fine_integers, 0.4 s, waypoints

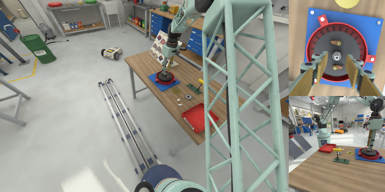R 814 506 116, 0 -1 -100, -91 42 0, 46. Base. Camera 43 252 697, 52 34 -78, 55 -83 0
81450,50627,11553,16861,-26454,66,4625,0,0,0

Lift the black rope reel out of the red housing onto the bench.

81475,50584,7603,16823,-26652,-65,4623,-5,-9,-1
